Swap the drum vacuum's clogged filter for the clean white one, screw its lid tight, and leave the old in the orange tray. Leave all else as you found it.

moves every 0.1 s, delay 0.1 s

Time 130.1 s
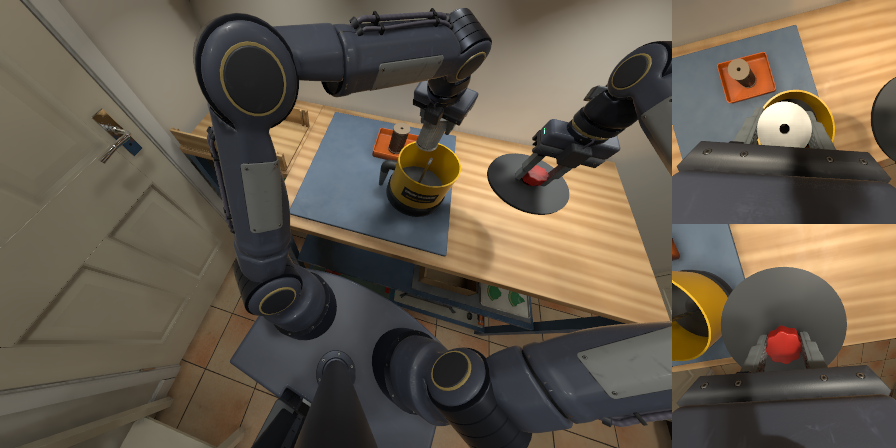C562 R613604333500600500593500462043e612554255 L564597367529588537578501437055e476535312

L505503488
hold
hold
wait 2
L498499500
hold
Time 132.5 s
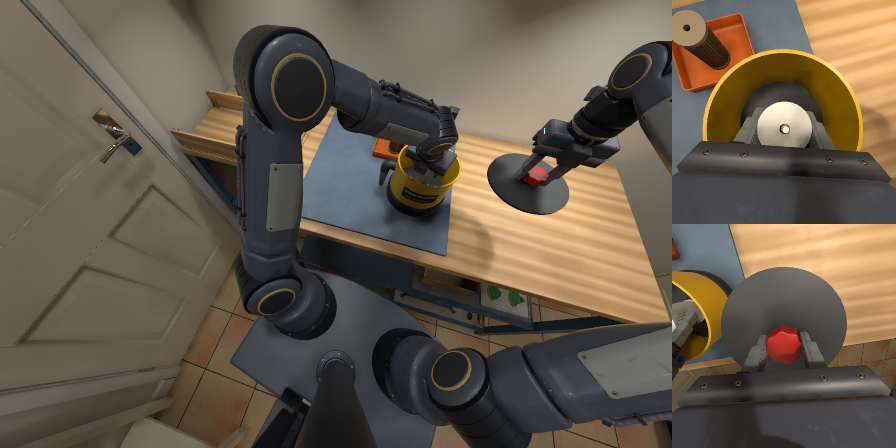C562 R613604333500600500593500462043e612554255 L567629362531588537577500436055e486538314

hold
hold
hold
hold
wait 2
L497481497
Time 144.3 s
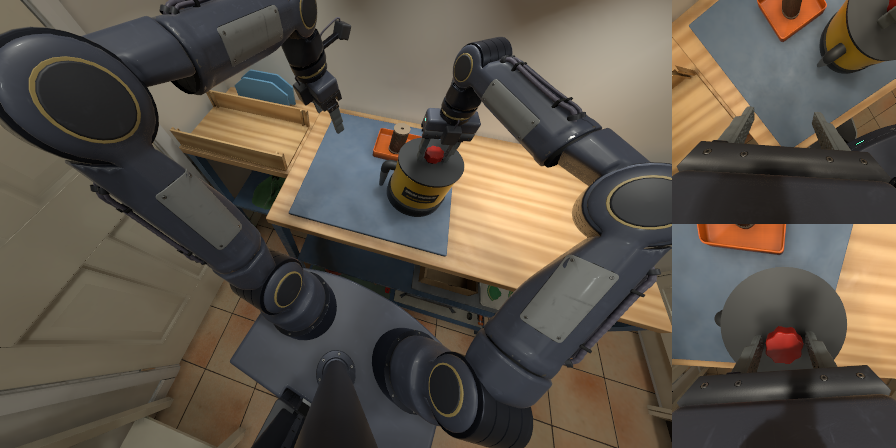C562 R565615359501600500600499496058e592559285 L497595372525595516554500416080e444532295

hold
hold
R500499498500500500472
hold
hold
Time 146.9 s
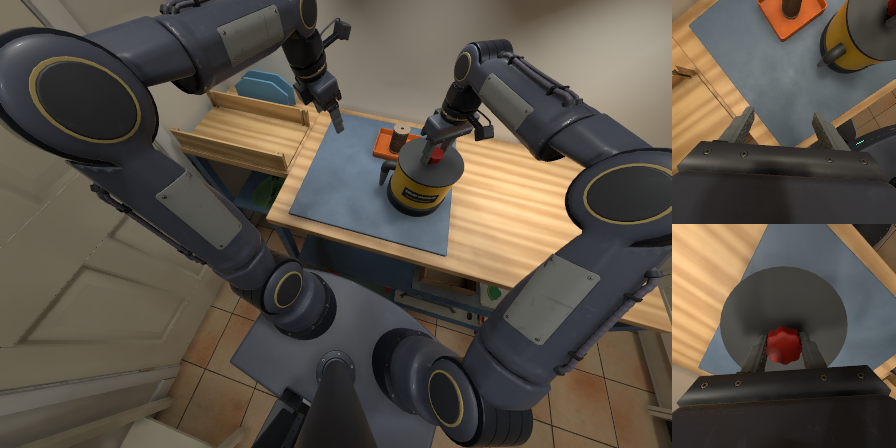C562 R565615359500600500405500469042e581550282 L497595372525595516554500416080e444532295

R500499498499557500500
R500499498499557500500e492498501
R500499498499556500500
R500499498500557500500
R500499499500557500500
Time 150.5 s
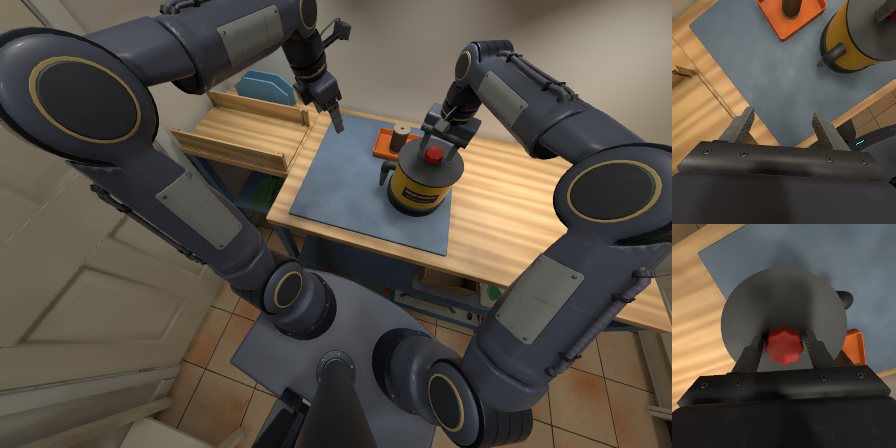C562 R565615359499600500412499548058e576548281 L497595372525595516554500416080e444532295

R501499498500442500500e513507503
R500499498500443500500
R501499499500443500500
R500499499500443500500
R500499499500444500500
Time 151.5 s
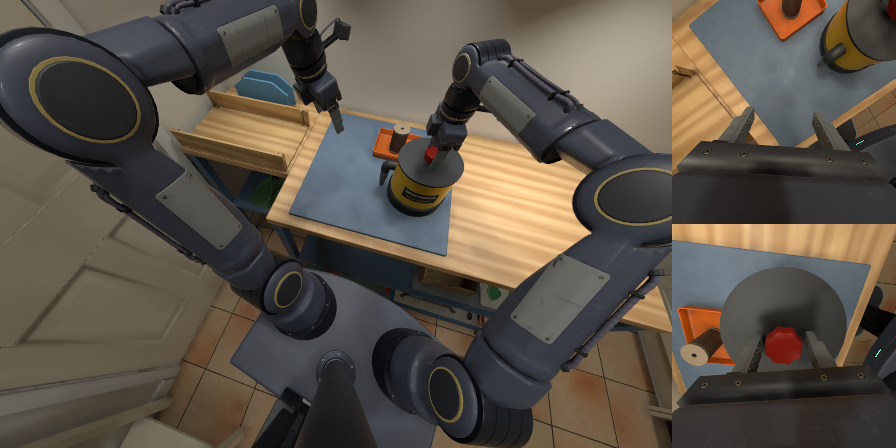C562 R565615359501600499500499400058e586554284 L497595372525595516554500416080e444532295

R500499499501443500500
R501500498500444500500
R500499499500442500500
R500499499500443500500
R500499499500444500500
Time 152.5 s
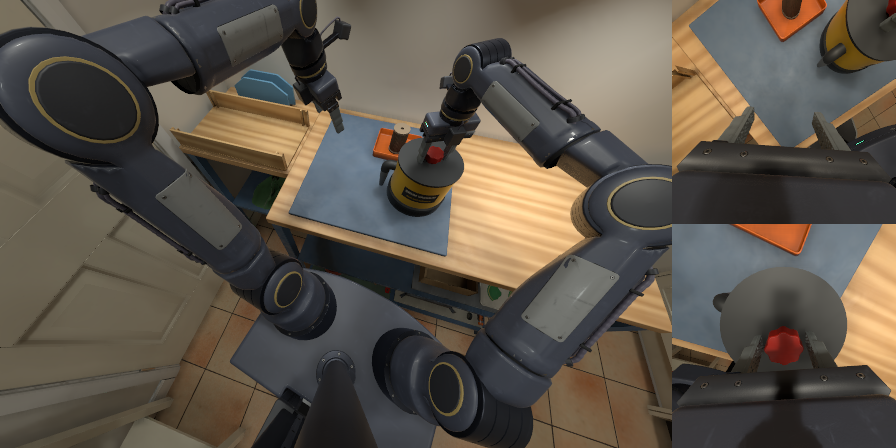C562 R565615359501600500599499517058e593561286 L497595372525595516554500416080e444532295

R500499498500501500472
hold
hold
hold
hold
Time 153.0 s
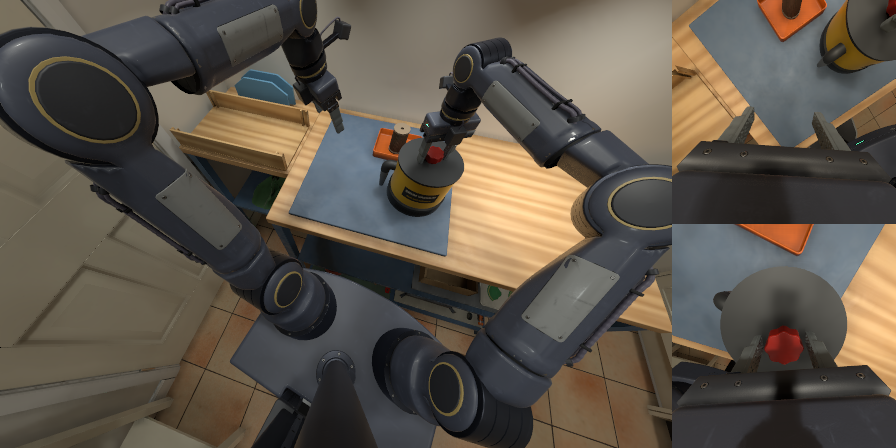C562 R565615359501600500598499517050e593560286 L497595372525595516554500416080e444532295

hold
R500500499501503500500
R500500499501521500500e500500500
R500500499500542500500
R500500499500554500500
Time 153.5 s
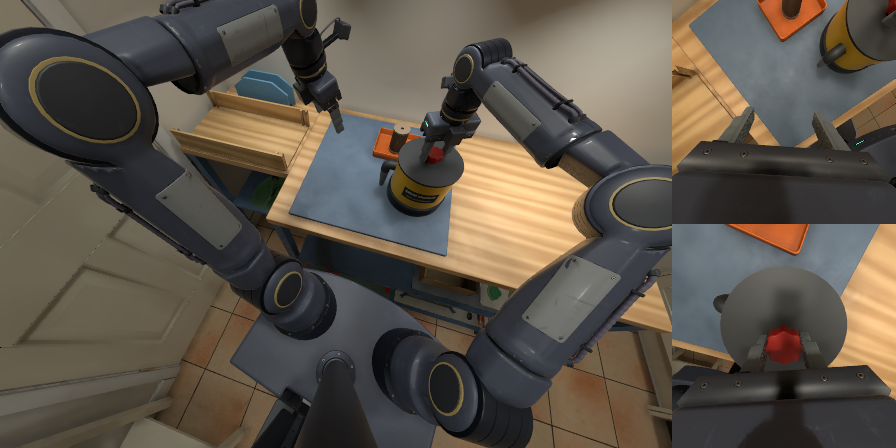C562 R565615359500600500600500506043e593560285 L497595372525595516554500416080e444532295

R500500499500556500500
R500500499500556500500
R500500499500556500500
R500500499500557500500
R500500499500558499500
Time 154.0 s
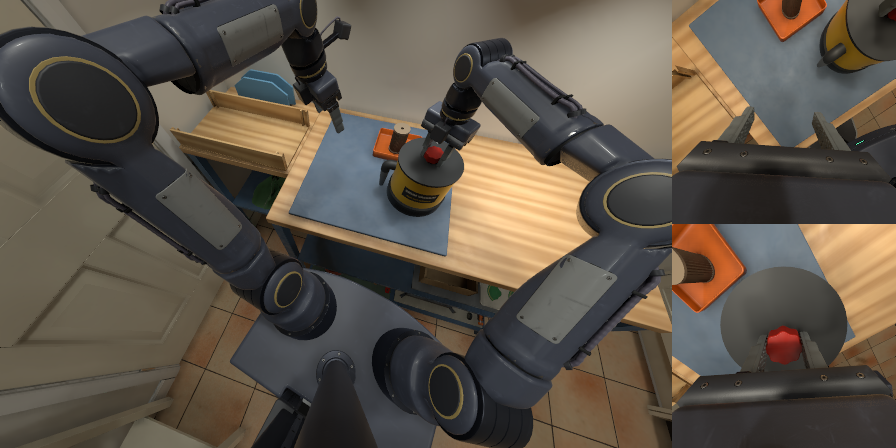C562 R565615359500600500559500419043e589556284 L497595372525595516554500416080e444532295

R500500498500556499500e494496500
R500500498500555499500
R500500498500556500500
R500500498499556500500
R500500499499556500500
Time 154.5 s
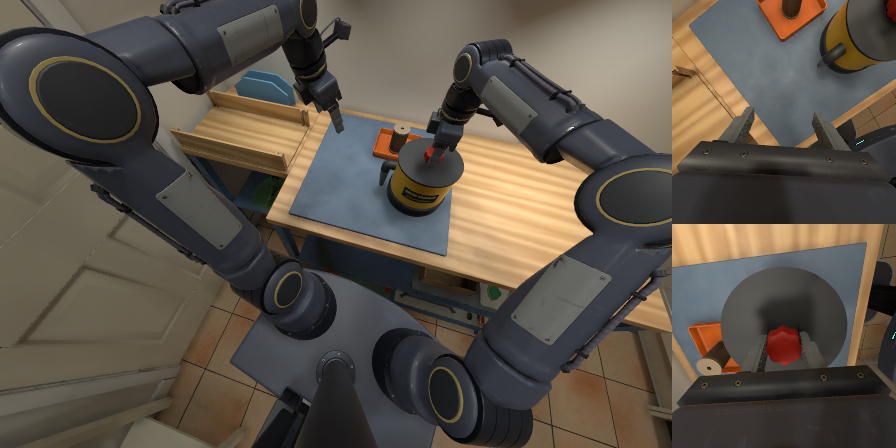C562 R565615359500600500459500409042e585553283 L497595372525596516554500416080e444532295

R500500499499557500500
R500500499499557500500
R500500498499557500500
R500500498499556500500
R500500499499557500500
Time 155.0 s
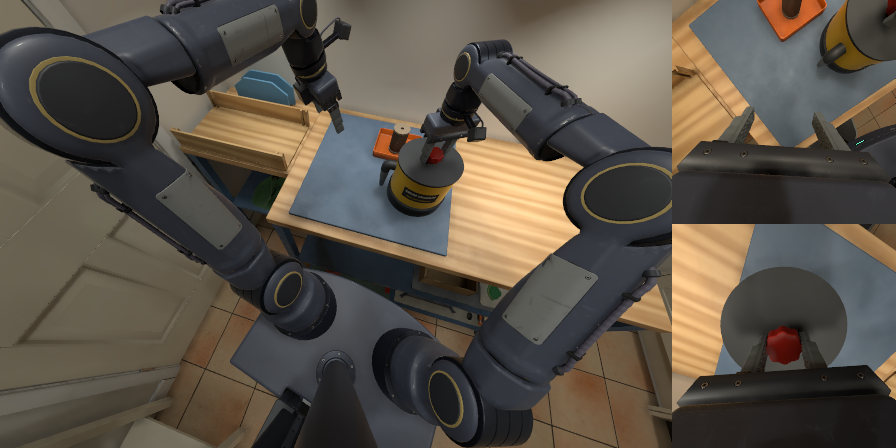C562 R565615359500600500401500487042e580550282 L497595372525595516554500416080e444532295

R500500499500556500500
R500500499500556500500
R500500499500557500500
R500500499500556500500
R500500499500556500500e492498500
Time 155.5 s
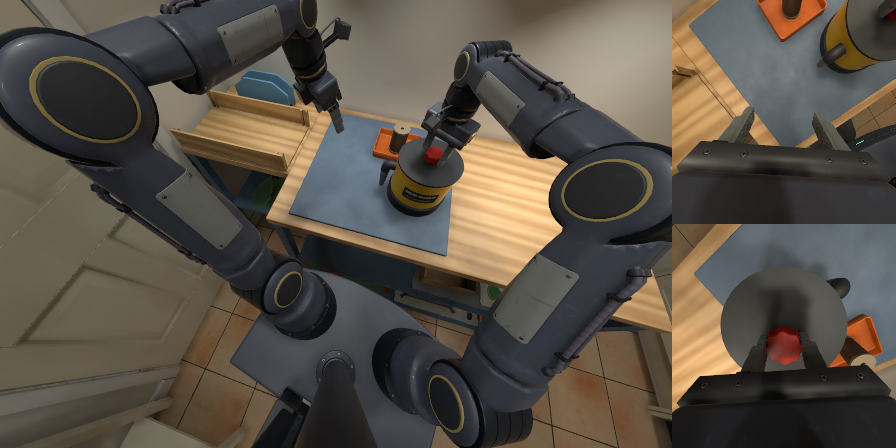C562 R565615359500600500439500579042e574547281 L497595372525595516554500416080e444532295

R500499499500556500500
R500499499500556500500
R500499499500557500500
R500500499500556500500
R500500499500557500500
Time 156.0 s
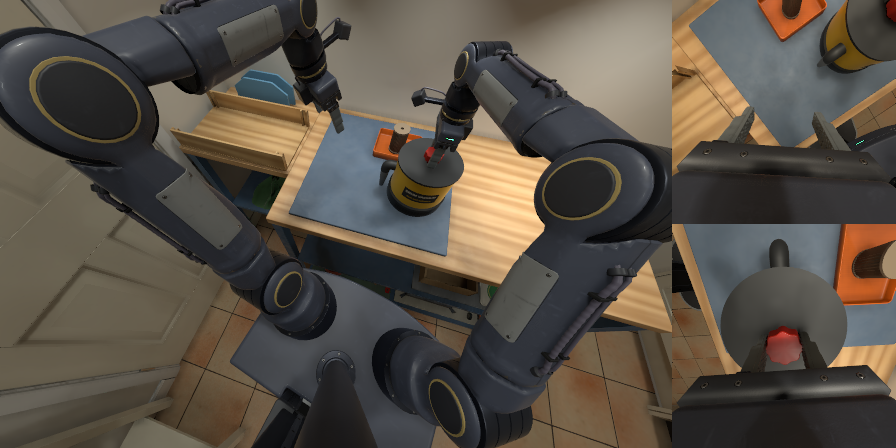C562 R565615359500600500536500593042e568546281 L497595372525595516554500416080e444532295

R500500499500557500500
R501499499500554500500
R501499499500545500500
R500499499500533500516
R500499499500517500500
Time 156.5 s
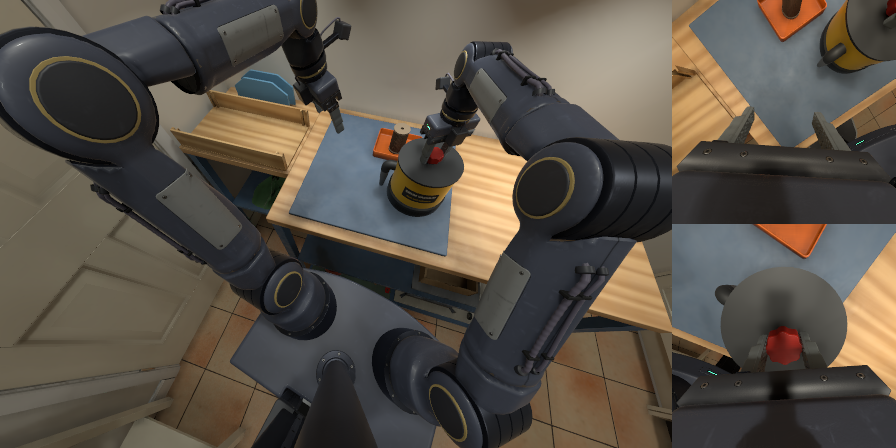C562 R565615359500600501598500522042e561545281 L497595372525595516554500416080e444532295

hold
hold
hold
R501500498
hold
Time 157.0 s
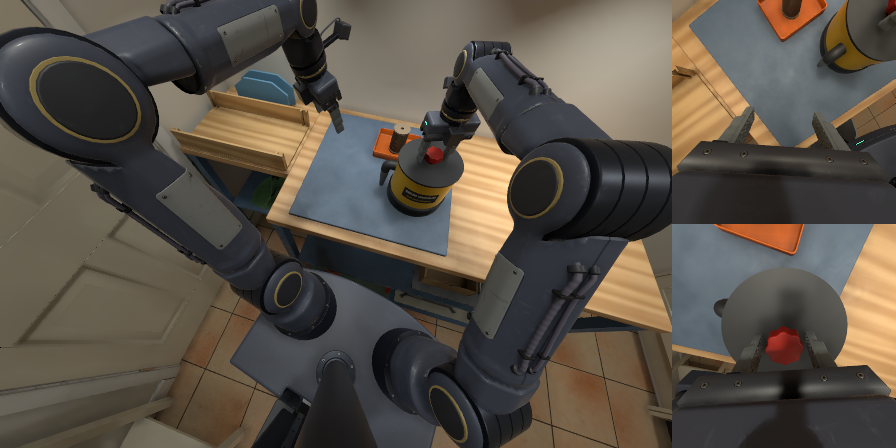C562 R565615359500600500600500507058e560545281 L497595372525595516554500416080e444532295

hold
hold
R500499498500479500500
R500499498500457500500
R501499499500446500500
R501499499500444500500
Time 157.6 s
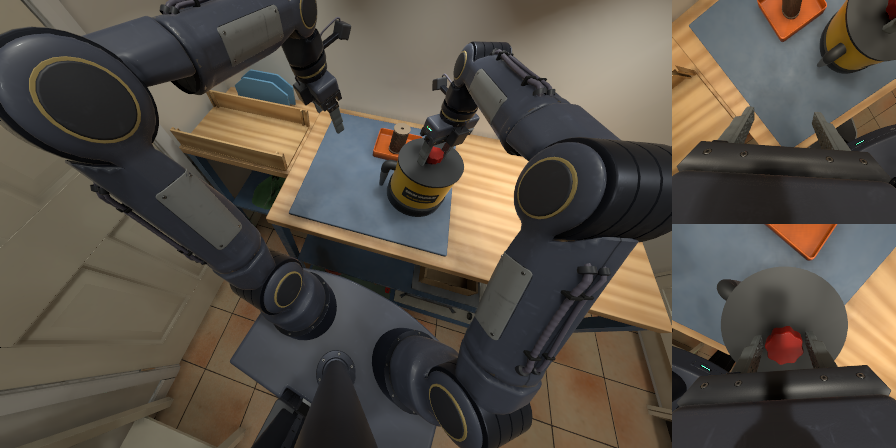C562 R565615359500600500589500545058e562545281 L497595372525595516554500416080e444532295

R500499499500443500500
R500499498500443500500
R500499498500443500500
R500500499500444500500
R500500499500443501500e516505502
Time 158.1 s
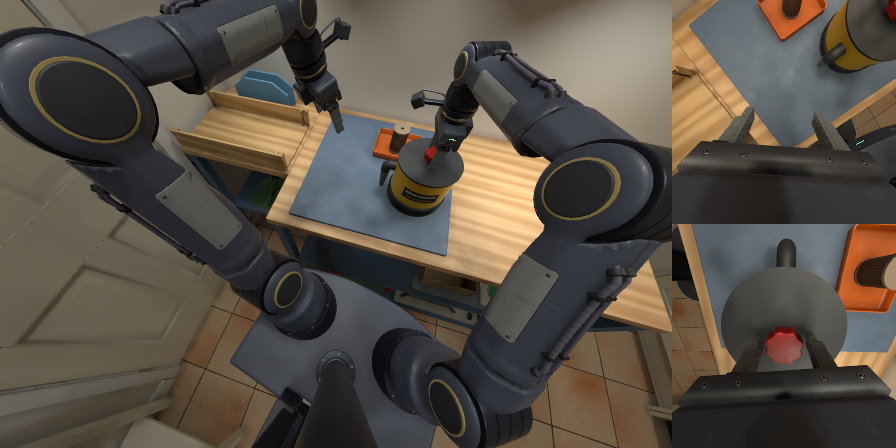C562 R565615359500600500507500600058e568546281 L497595372525595516554500416080e444532295

R500500499500443501500
R501499498500444500500
R500499498500444500500
R500499498500444500500
R500500499500444500500
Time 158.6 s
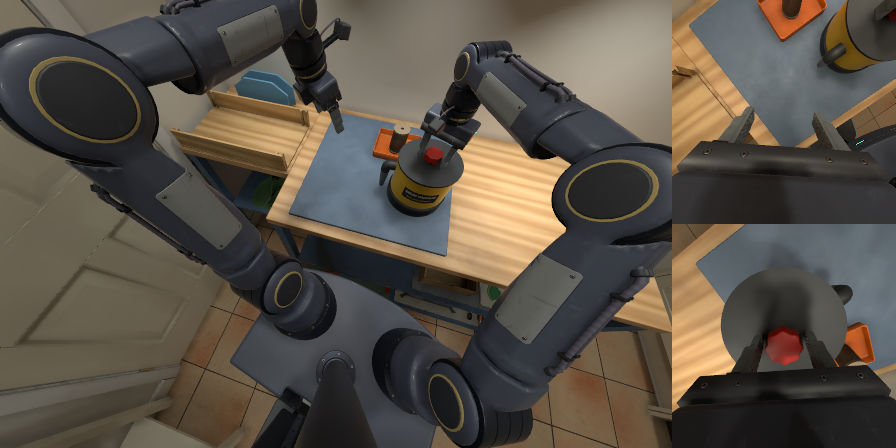C562 R565615359499600500418500557058e575548282 L497595372525595516554500416080e444532295

R500500499500443500500
R501500499500443500500
R500499498500444500500
R500499498500444500500
R500499499500443500500
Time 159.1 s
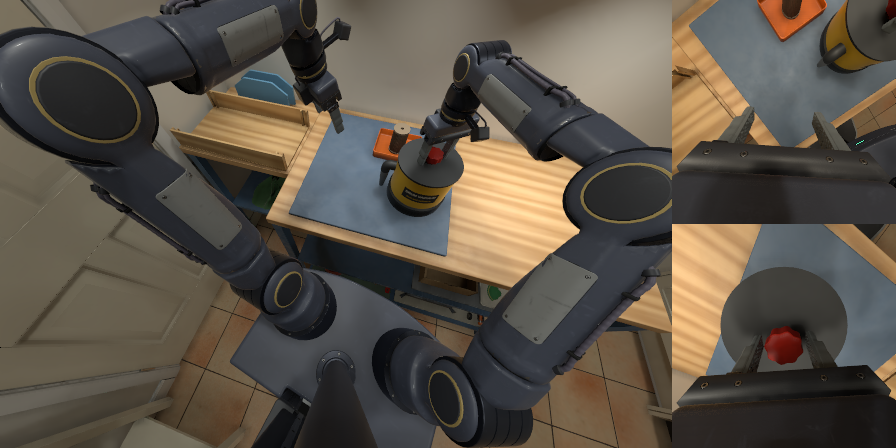C562 R565616359500600499409500460058e580550282 L497595372525595516554500416080e444532295

R501499499500442500500e512509503
R500499499500443500500
R500500498500444500500
R500500498500443500500
R500499499500444500500
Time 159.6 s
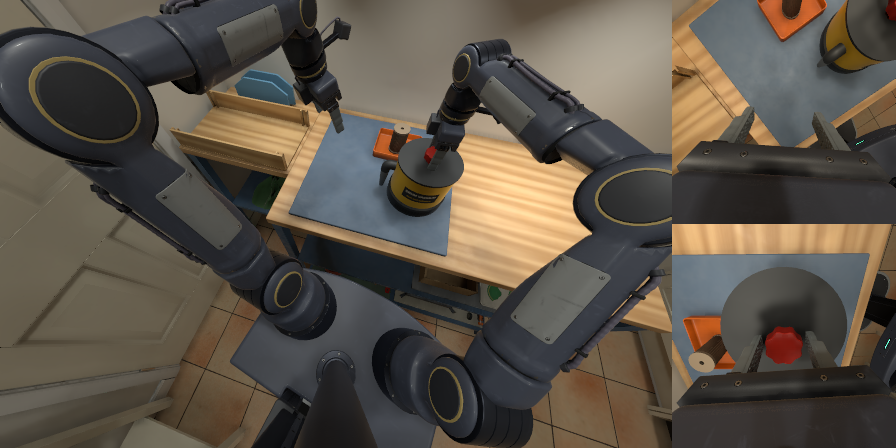C562 R565615359501600500488500401058e586554283 L497595372525595516554500416080e444532295

R500499499500443500500
R500499499500442500500
R501500499500443500500
R500500499500443501500
R500500499500443500500e510510504
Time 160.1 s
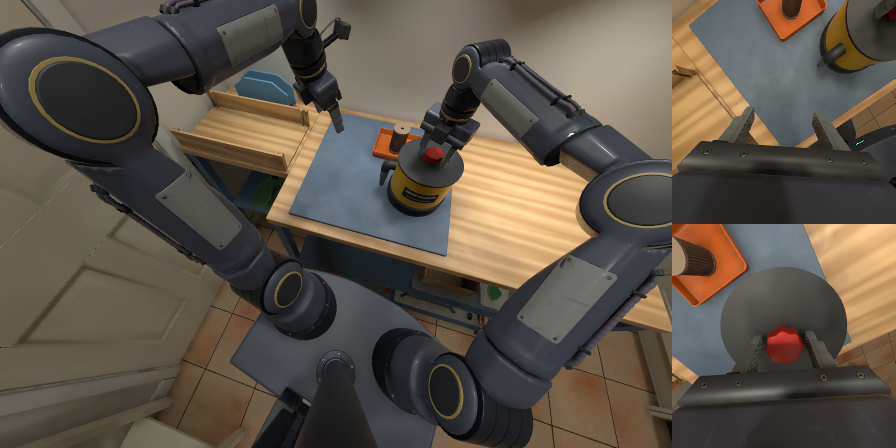C562 R565615359501600500580499440058e590557284 L497595372525595516554500416080e444532295

R500499499500446500500
R500499498500456500500
R500499499500467500500
R500499499500482500500
hold
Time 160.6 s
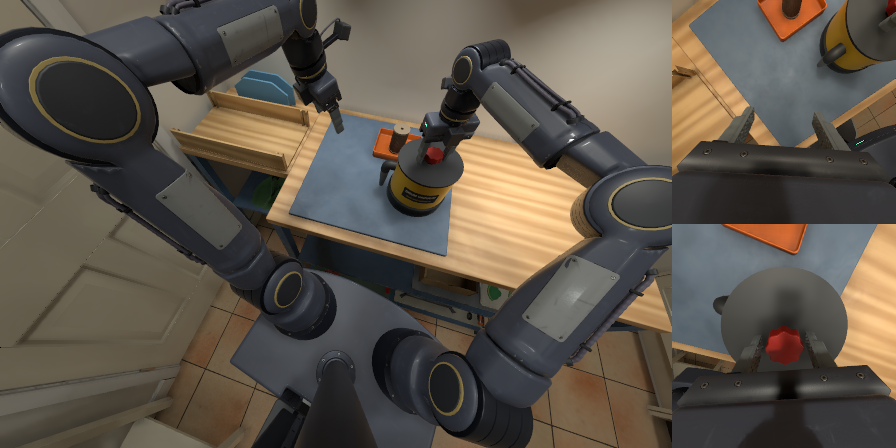C562 R565616359501600500599499514058e593561286 L497595372525595516554500416080e444532295

hold
R500499498500501500472
hold
hold
hold
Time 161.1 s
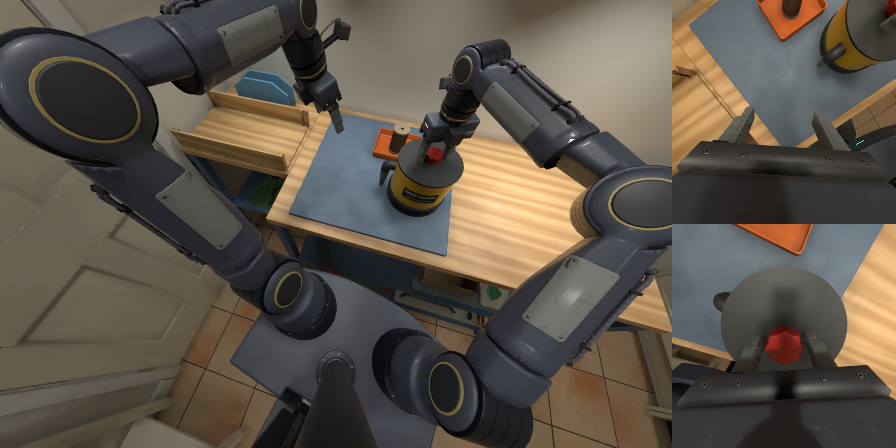C562 R565615359501600500599499516056e593561286 L497595372525595516554500416080e444532295

hold
hold
R500500499500503500500
R500500499500521500500
R500500499501542500500
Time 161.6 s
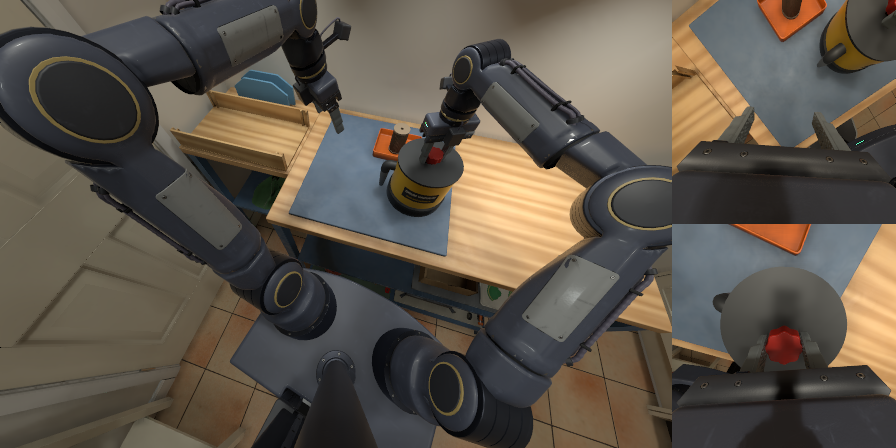C562 R565616359501600500599499512043e593561286 L497595372525595516554500416080e444532295

R500500499501553500500
R500500499500555500500
R500500499500557500500e494495499
R500500499500556500500
R500500499500557500500
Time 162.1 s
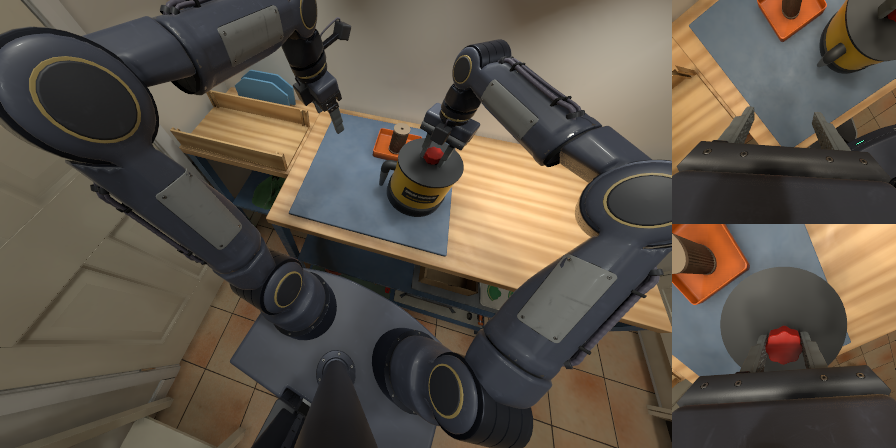C562 R565616359500600500558500418043e589557284 L497595372525595516554500416080e444532295

R500500499500556500500
R500500499500557499500
R500500499500557499500
R500500499500556499500
R500500498500556500500
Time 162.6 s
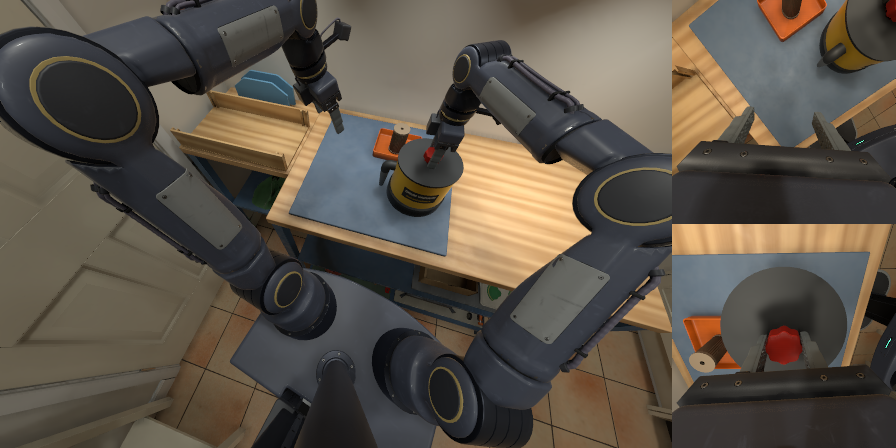C562 R565616359500600500469500405043e585554283 L497595372525595516554500416080e444532295

R500500498500557500500e493497499
R500500498500557500500
R500500498500556500500
R500500498500557500500
R500500499499557500500
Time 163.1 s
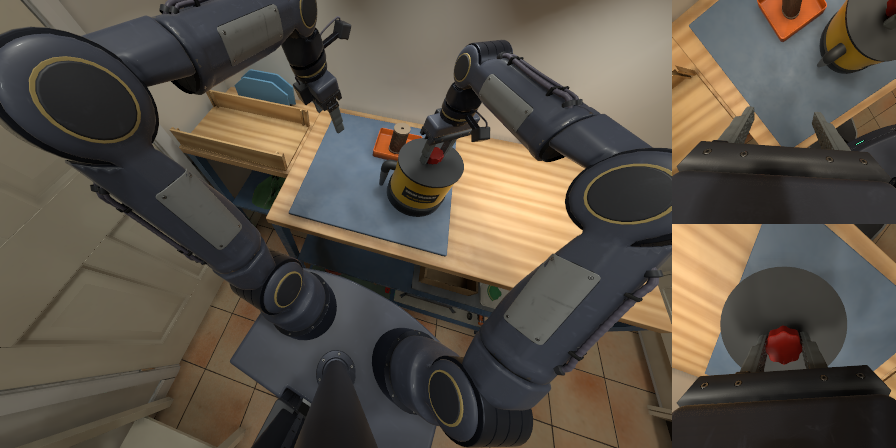C562 R565615359500600500402500478043e581551282 L497595372525595516554500416080e444532295

R500500499499556500500
R500500499500555500500
R500500499500556500500
R500500498500556500500
R500500498500556500500
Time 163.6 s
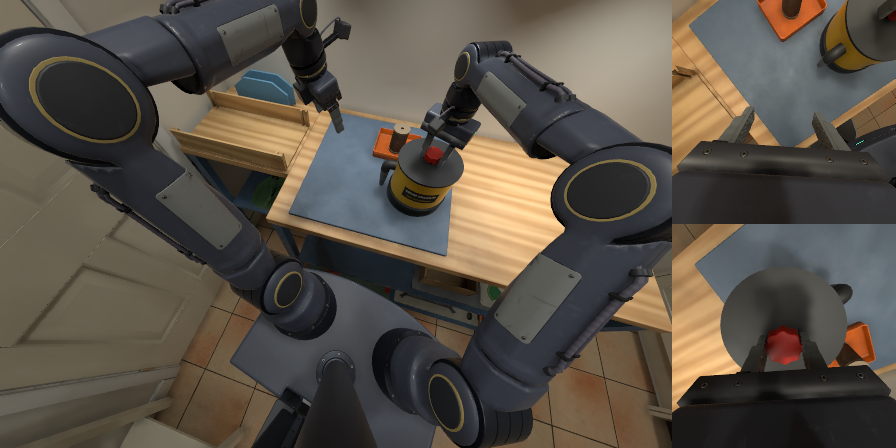C562 R565615359499600500431500573042e575548282 L497595372525595516554500416080e444532295

R500500499500556499500
R500500499500556499500
R500501499500557499500
R500501499500557499500e491498501
R500501499500556500500
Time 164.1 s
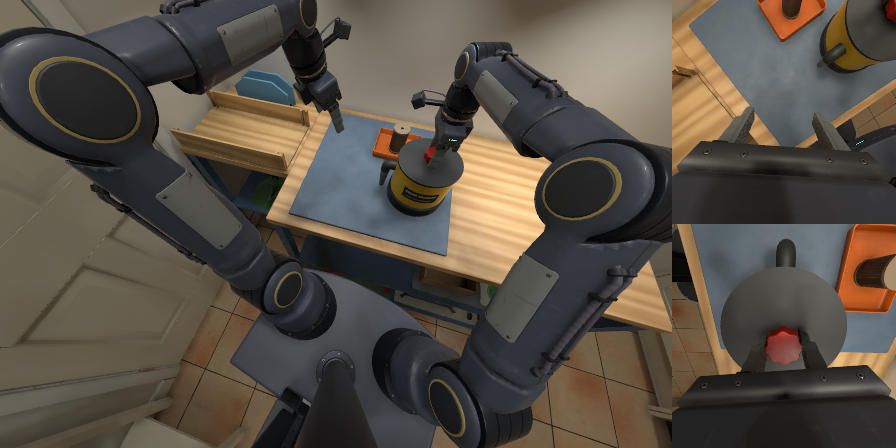C562 R565616359500600501538499593042e568546281 L497595372525595516554500416080e444532295

R500501499500555500500
R500501499499557500500
R500501499499554500500
R500501499499544500500
R500501499499532500500
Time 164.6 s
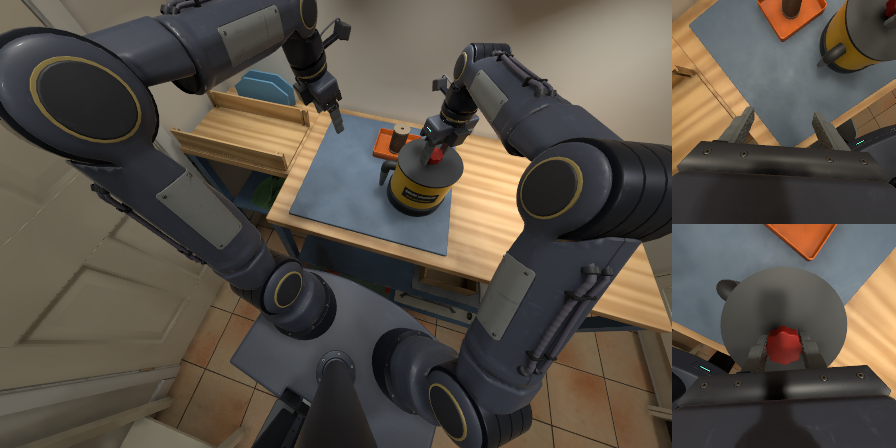C562 R565616359500600501596500529042e563545281 L497595373525595516554500416080e444532295

R500501499500519500500
hold
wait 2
R500501498500504500515
hold
hold
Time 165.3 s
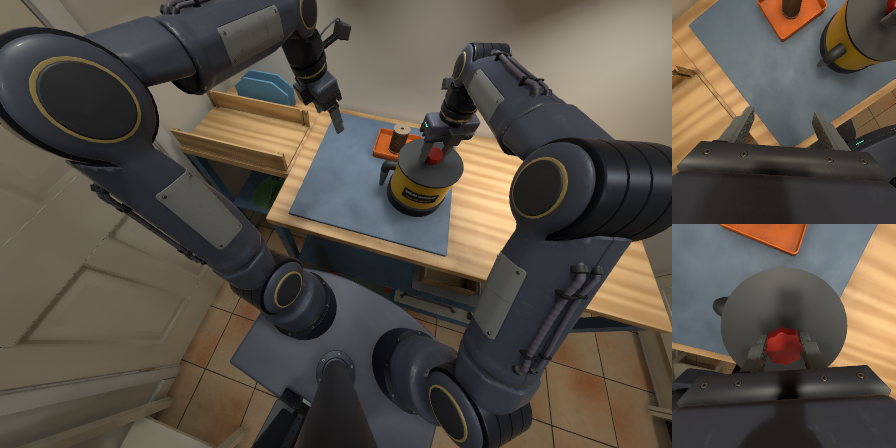C562 R565616359500600501599500510043e561545281 L497595372525595516554500416080e444532295

hold
hold
hold
R501496499500501500522
R501480499500500500500
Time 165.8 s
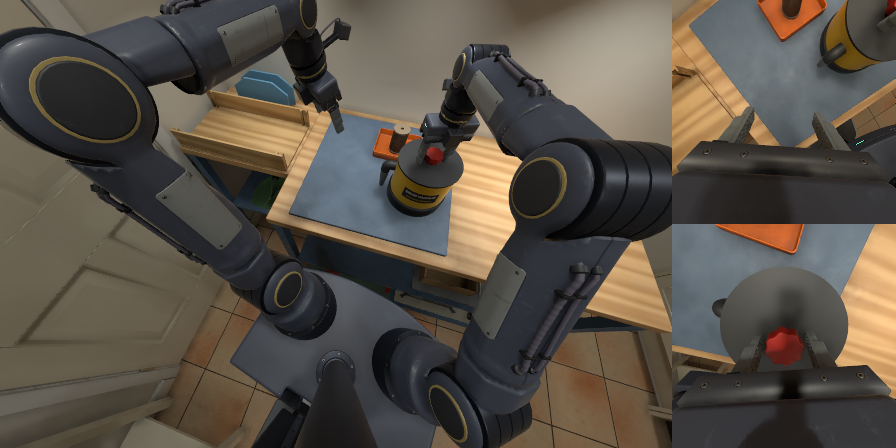C562 R565616359500600501600500507058e561545281 L497595372525595516554500416080e444532295

R502464496500498500500
R509459483500492500500
R518466469500486500500
R524478459500482500500
R526487454500481500500
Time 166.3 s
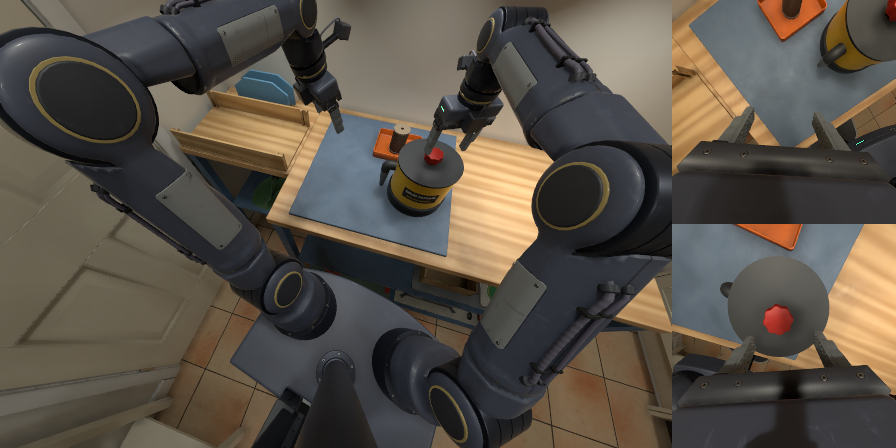C562 R569601353500600501598500518080e563540274 L497595372525595516554500416080e444532295

R528492452500481500500
R528494452500482500500
R528495451499482500500
R526496454499483500500
R517497470500489500500
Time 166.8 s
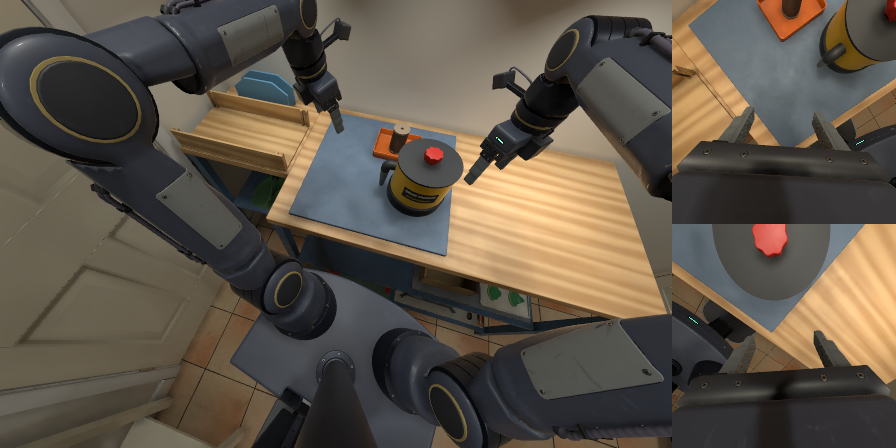C562 R585597326500600501585500552080e575531246 L497595373525595516554500416080e444532295

R506499488
hold
R500500500499500500500
hold
hold
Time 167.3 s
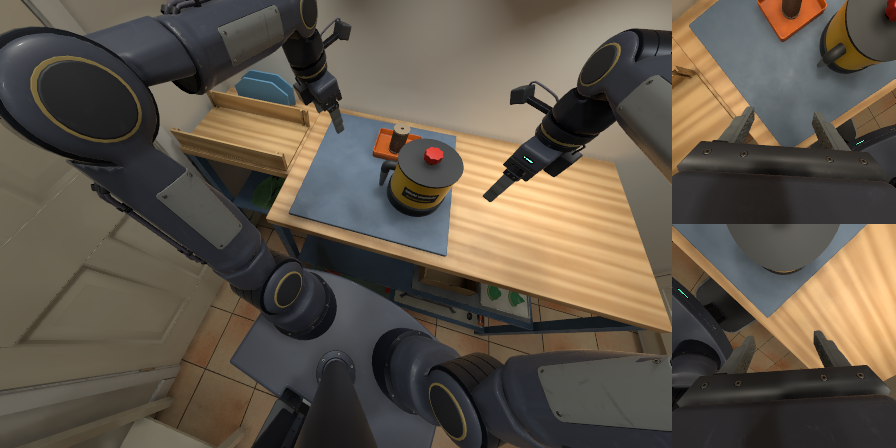C562 R588596321500600501581500558080e576530244 L497595373525596516554500416080e444532295

hold
hold
hold
hold
hold
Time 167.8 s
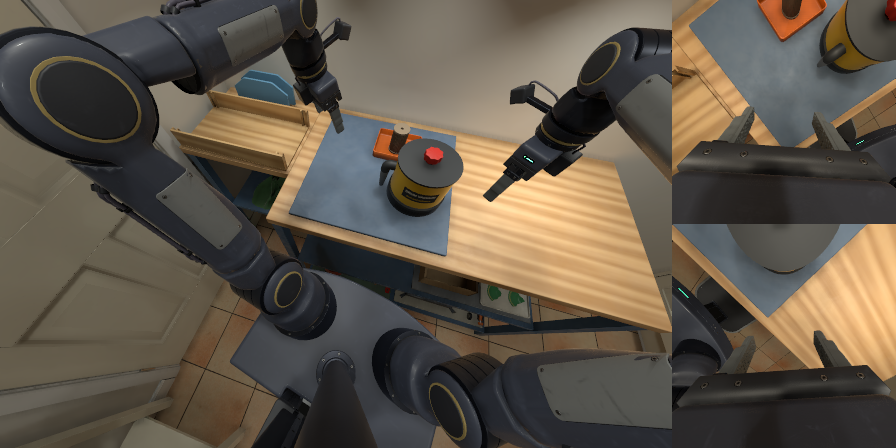C562 R588596322500600500581500558080e576531244 L497595373525595516554500416080e444532295

hold
hold
hold
hold
hold
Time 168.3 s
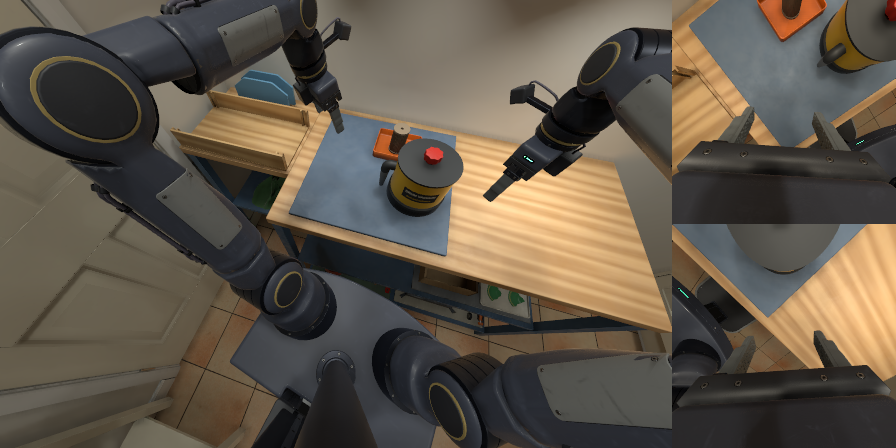C562 R588596322500600500581500558080e576531244 L497595373525595516554500416080e444532295

done
